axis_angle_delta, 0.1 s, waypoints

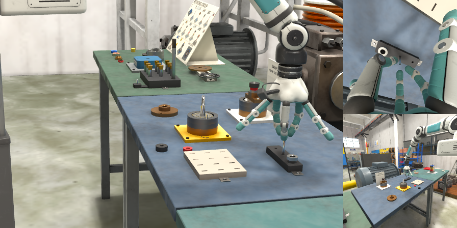R 627 -300 79, 0 0 -100, 64 77 0, 25, tips 0 -21 147, 113 -37 129, 12 17 147, -12 16 147, -111 -36 131. Base. Camera -222 -1446 542, 40 87 -29, 91 -41 2

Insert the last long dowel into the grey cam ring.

position: 0.0 0.1 -3.0; rotation: -0.52 -0.58 -0.63 0.4; gripper: 2.5; thumb: 0.0 0.0 0.0; index: 0.0 0.0 0.0; middle: 0.0 -0.1 0.0; ring: 0.0 0.0 0.0; little: -0.2 -0.1 -0.2
base: 0.1 0.0 0.0
